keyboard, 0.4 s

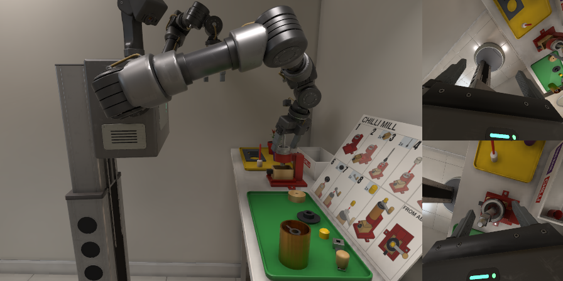R 264 224 885, -19 91 37, 89 0 45, 82. L 12 -21 1108, 0 100 0, 58 0 -82, 110. Camera 364, 0 22 98, 100 1 0

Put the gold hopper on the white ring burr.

R> d1 r7 s3
